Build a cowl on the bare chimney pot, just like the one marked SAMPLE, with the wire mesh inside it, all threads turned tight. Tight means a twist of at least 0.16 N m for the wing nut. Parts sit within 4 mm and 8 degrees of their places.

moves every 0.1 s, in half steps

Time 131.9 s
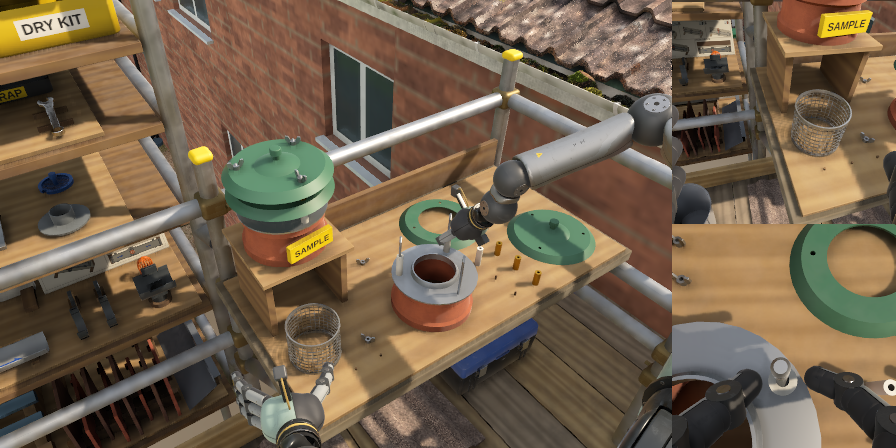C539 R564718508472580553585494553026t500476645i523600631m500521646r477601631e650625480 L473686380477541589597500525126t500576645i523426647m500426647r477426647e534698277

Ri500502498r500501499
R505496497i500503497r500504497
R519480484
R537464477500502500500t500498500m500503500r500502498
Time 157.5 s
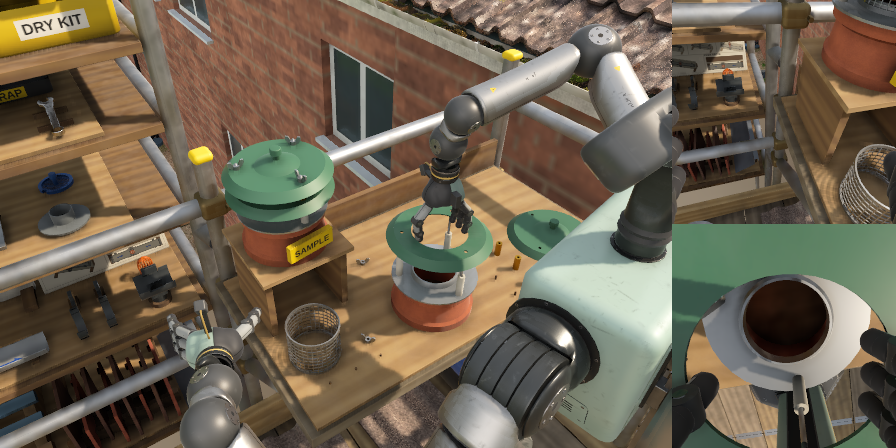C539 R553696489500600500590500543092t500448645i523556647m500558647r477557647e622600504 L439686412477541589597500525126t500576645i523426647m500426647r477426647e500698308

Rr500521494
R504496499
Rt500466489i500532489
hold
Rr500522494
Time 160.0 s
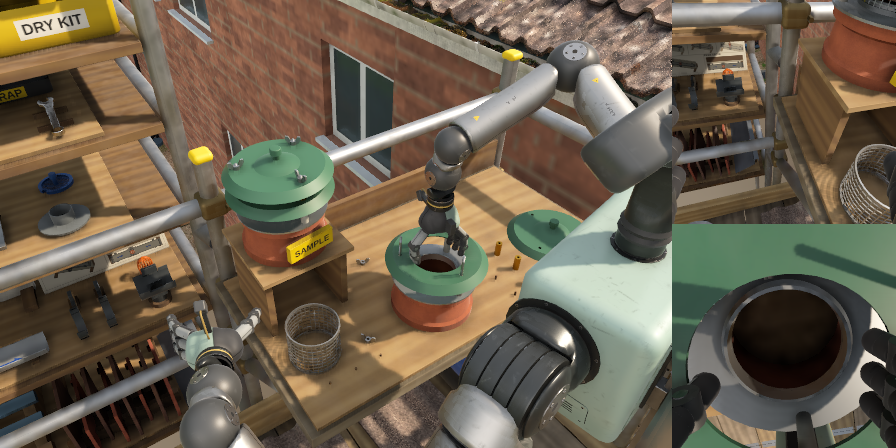C539 R552714489502600502591497542091t500449644i523557647m500558647r477558647e615608506 L439686412477541589597500525126t500576645i523426647m500426647r477426647e500698308

Ri500535486
R504498501r500520494
hold
hold
Ri500536486
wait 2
Rt500493500i500507498m500498500r500502499
Rt500499501i500498500m500494500r500495500
Rt500501501i500496500m500491500r500490500
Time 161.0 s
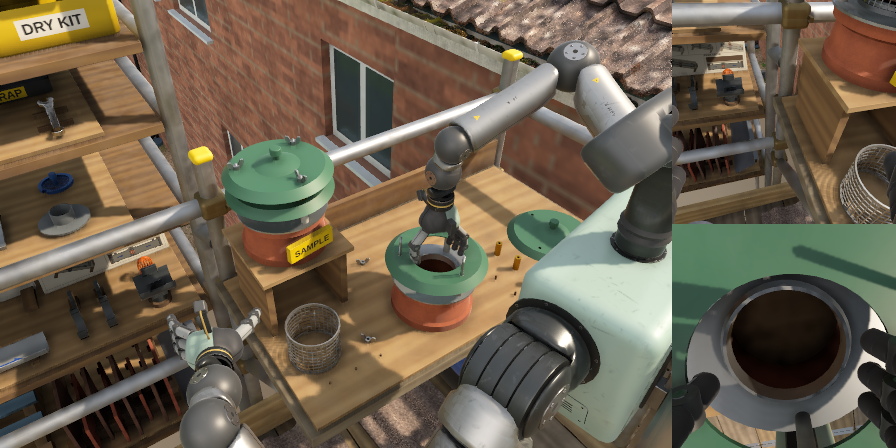C539 R553714489502600502591497542089t500448645i523556647m500556647r477557646e615608506 L439686412477541589597500525126t500576645i523426647m500426647r477426647e500698308

Ri500496500m500496500r500495500
R502500501t500501500i500496500m500496500r500495500
Ri500495500m500497500r500497500
Rt500495500i500495500
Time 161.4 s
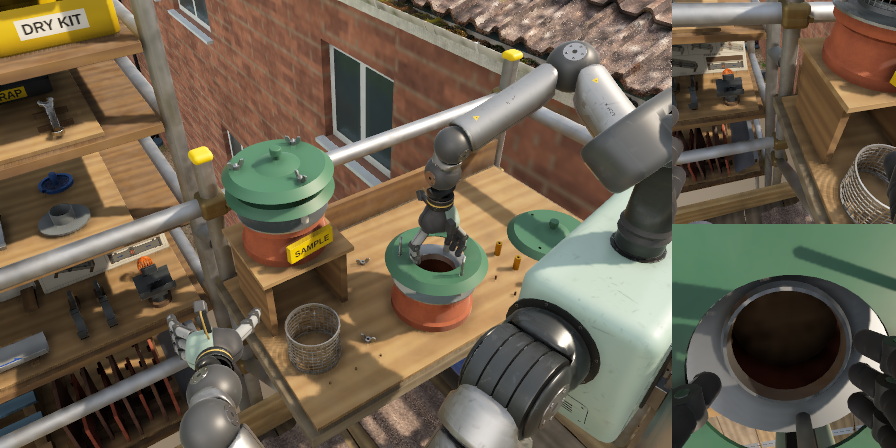C539 R552714489502600502591497542082t500449645i523551647m500549647r477550646e615608506 L439686412477541589597500525126t500576645i523426647m500426647r477426647e500698308

Rt500503500i500497500m500497500r500496500
Rt500518499i500491500m500490500r500489500
Rt500531496i500485499m500484499r500483499
Rt500525496m500487499r500488499
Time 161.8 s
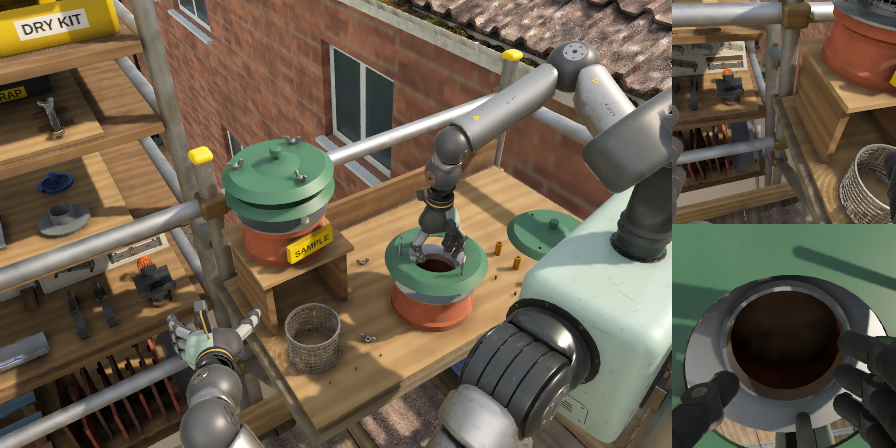C539 R552714489502600502591497542061t500461645i523542647m500541647r477540646e615608506 L439686412477541589597500525126t500576645i523426647m500426647r477426647e500698308

Rt500489500i500506500m500507500r500508500
hold
hold
Ri500504500
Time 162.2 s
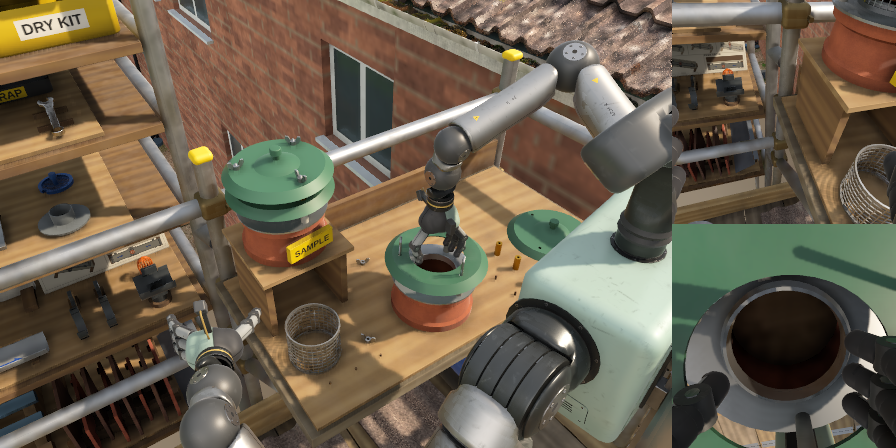C539 R552714489502600502591497542073t500455645i523547647m500546647r477546646e615608506 L439686412477541589597500525126t500576645i523426647m500426647r477426647e500698308

Rm500502500
R504484499
R504456501
R502434501
